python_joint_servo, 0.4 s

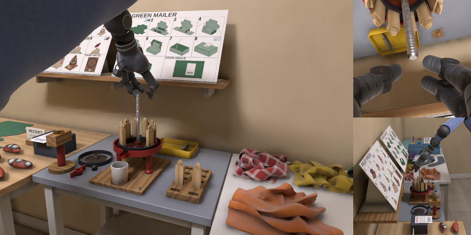R joints 137 29 -109 120 -64 2 91, 739 -9 281, 57 17 -81, -9 98 15, 26, tips 0 -25 177, 15 23 178, -15 24 178. Torso joints 453. Base. Camera 141 -580 395, 79 56 -24, 59 -81 3
arm.servo_j([2.388, 0.506, -1.897, 2.101, -1.115, 0.038, 1.592])
arm.gripper.move(0.026)
arm.move_thumb(0.000, -0.025, 0.177)
arm.move_index(0.015, 0.023, 0.178)
arm.move_middle(-0.015, 0.024, 0.178)
torso.move(0.453)
base.move(0.000, 0.000, 0.000)

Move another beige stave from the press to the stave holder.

arm.servo_j([2.450, 0.445, -1.868, 2.197, -1.194, 0.061, 1.778])
arm.move_middle(-0.015, 0.023, 0.179)
